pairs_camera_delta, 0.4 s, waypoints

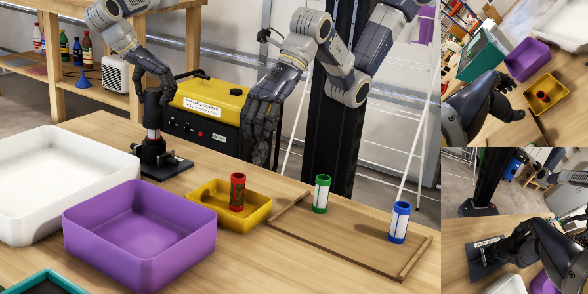R -168 -123 1354, -4 91 41, 99 -1 13, 41, tips 13 20 124, 21 76 126, 3 76 125, -12 68 122, -28 69 109. L 86 -38 1133, -5 91 41, 70 -26 67, 56, tips 15 -11 125, 21 -83 126, 3 -82 126, -13 -83 121, -27 -84 109. Base. Camera 1429, 5 -91 -41

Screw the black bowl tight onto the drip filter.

R: position x=-2 y=+22 z=+10 rotation rx=-0.1 ry=+0.0 rz=+0.1 grip=-15 thumb thumb_x=+4 thumb_y=+35 thumb_z=-12 index index_x=-1 index_y=-24 index_z=-6 middle middle_x=+2 middle_y=-15 middle_z=-5 ring ring_x=+0 ring_y=+0 ring_z=+0 | L: position x=+0 y=+0 z=+0 grip=+1 thumb thumb_x=+0 thumb_y=+0 thumb_z=+0 little little_x=+0 little_y=+0 little_z=+0 | base forward=+0 left=+0 turn_left=+0.0
